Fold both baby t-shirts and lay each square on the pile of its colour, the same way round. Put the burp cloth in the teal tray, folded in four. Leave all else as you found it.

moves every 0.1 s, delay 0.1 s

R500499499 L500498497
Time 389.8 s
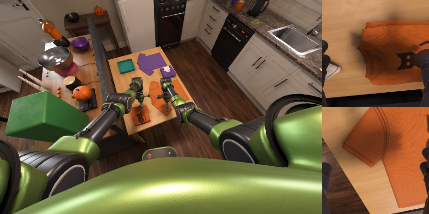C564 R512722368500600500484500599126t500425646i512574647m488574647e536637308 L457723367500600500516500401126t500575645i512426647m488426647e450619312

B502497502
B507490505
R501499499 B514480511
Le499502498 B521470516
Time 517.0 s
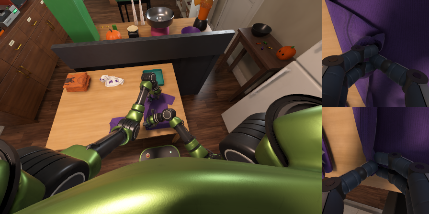C564 R477698308464593495592537513000t500495641i512506644m488506644e563654242 L483696364471596496595527483000t500500640i512495644m488498643e458641286

hold
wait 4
R499500499
hold
hold
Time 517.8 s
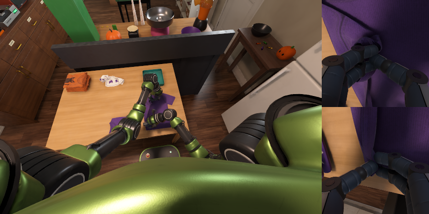C564 R477699308463593495592537513000t500495641i512506644m488506644e564654242 L483698364471596496594528482000t500500640i512495644m488498643e459641286

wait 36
R499500499500500497500t500517491i500486494m500485493 L499500499500500498500t500486491i500516492m500513493
R499500499501500494500t500507497i500494498m500493497 L499501499501500496500t500497498i500507497m500503498
R500500499501500492500t500495503i500504502m500504502 L501501499501500494500t500510504i500495501m500492502
R502500499501500491500t500488504i500510502m500509502 L503501499501500493500t500514505i500491502m500489503
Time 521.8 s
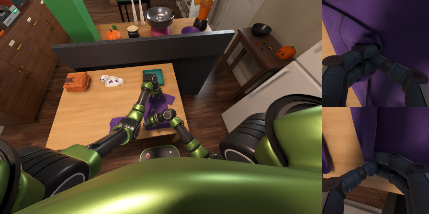C564 R477699308466594495593535513000t500495642i512506644m488507644e563654243 L483698364473596496595526482000t500501640i512496644m488498644e458641286

R504500500501500491500t500486504i500511502m500511502 L506501499501500493500t500516505i500488502m500487503
R506500500502500491500t500490502i500508501m500508501 L508502498501500493500t500509503i500493502m500492502
R508500500502500491500t500494501i500506501m500506501 L511502498501500493500t500508501i500492501m500492501
R510500501501500491500t500496500m500504500 L512501498501500493500t500504500i500496500m500496500
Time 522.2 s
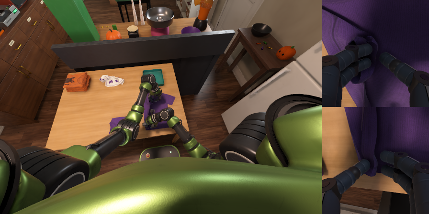C564 R479699308476597496596524513017t500482646i512516646m488516647e563654245 L485699364481598498597519482013t500516645i512486646m488486647e457642285

R510500501501500492500i500503500m500503500 L513501498501500494500t500505500i500495500m500495500
R511500501501500494500t500497500i500503500m500504500 L514501498500500495500
R511500500501500495500 L515501498500500496500t500503500i500496500m500496500
R511500500501500495500i500502500m500502500 L515500498500500497500
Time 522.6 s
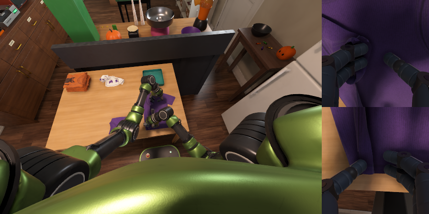C564 R483700309485599498598515514025t500478646i512520647m488520647e563654245 L490699364488599498598511482023t500521646i512481647m488481647e457643284

R511500500 L515500498501500498500
R511499500 L515499499
R512497500 L514496499
R512493501 L513492500
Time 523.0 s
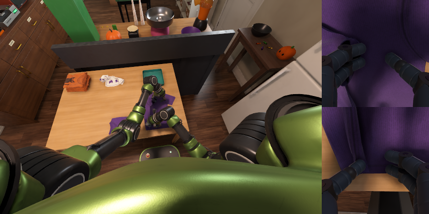C564 R487700309489599499598511514028t500477646i512522647m488522647e563654244 L495700363491600499598509482027t500523646i512478647m488478647e458642284

R515486502 L510486500500499499500
R518481502500500499500 L506481500500498499500
R519477502500500497500 L502477499501496498500
R518476501500500495500 L500475499501493497500
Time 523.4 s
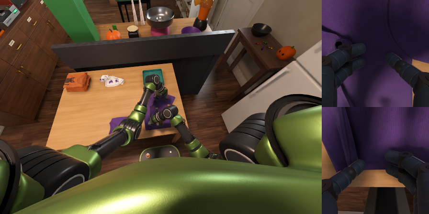C564 R493695310490599499599510514028t500477646i512522647m488522647e563654242 L499695364492600499598508484028t500523646i512478647m488478647e460642285

R516475501501500494500 L499475499501491495500
R514476501501500494500 L499476499501490495500
R510480501501500494500 L499480499501491495500
R507485500500500495500 L499484499501492496500
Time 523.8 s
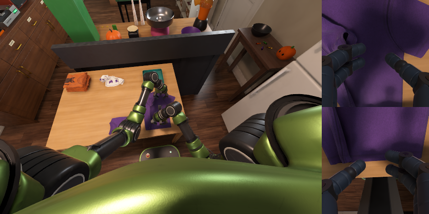C564 R499686311496600500599504514028t500477646i512522647m488522647e562654243 L499686364497600500600503494028t500523646i512478647m488478647e458643283

R503491499
hold
hold
L500499499
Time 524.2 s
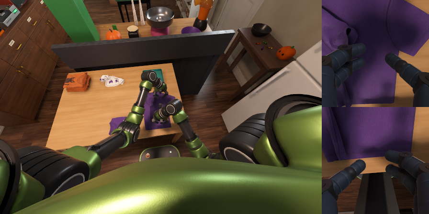C564 R500684311499600500599501514028t500477646i512522647m488522647e561654244 L499683364500600500600500500028t500523646i512478647m488478647e458644282

hold
R502499499 L499499499
R510499501 L492498497500499500500
R521498503501501500500t500499500i500501500 L484497495500498500500
R535496507500503500500 L475496490500497500500
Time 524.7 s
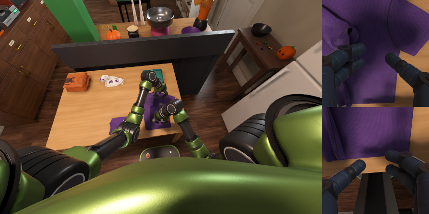C564 R502683311499600500599501514028t500477646i512522647m488522647e561654243 L498683363500600500600500500028t500523646i512478647m488478647e457644282

R545495512500505500500t500499500m500501500 L470496484500496500500
R549496518500506499500 L469497476500495500500
R548498524500507499500t500499500i500501500m500502500 L474498469500494500500
R541498533501508499500 L481499461500494500500
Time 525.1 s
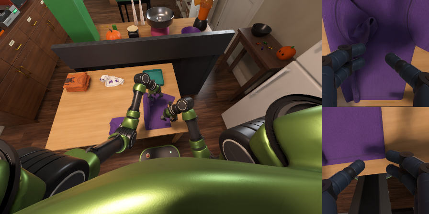C564 R517682316499600500600501508030t500476646i512523647m488523647e559654239 L488682358500600500600500505028t500523646i512478647m488478647e453647276

R534499542500508499500t500498500i500502500 L488499454500494500500
R524499549500509499500i500501500 L494499449500495500500
R516500553500509499500 L499500447499496500500
R506500554501509499500 L506501447
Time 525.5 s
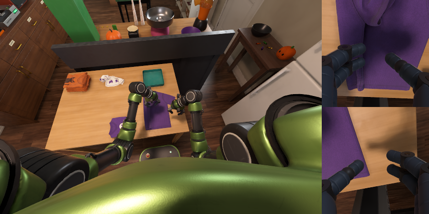C564 R528682331499600499600501498033t500474646i512524647m488524647e555655248 L484682342500600501599500512028t500523646i512478647m488478647e450652262

R499501555501509499500 L513502449
R493502555501510500500 L522503452
R491504553501510500500 L531505456
R491507551501510500500 L539508462500500500500
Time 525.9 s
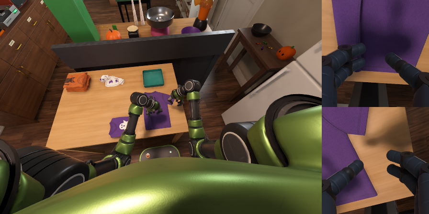C564 R528683351500600499599500486033t500474646i512524647m488524647e553655265 L490683325500600500599500514028t500523646i512478647m488478647e447655246

R491509546501509500500 L543510468
R491512538500508501500 L545512476500500501500
R492512530500506501500 L544513483
R494511520501505501500 L537511490
